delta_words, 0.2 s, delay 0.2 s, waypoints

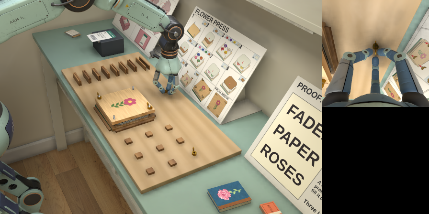R 47 793 1194, -1 100 1, 98 1 20, 14, tips 0 -15 147, 13 7 146, -13 8 147. Base. Camera 1632, 2 59 81, 100 -3 0

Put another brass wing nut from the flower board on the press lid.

R down 4 ccw 1 close 1t500503500i498499500m502499500 B499500500
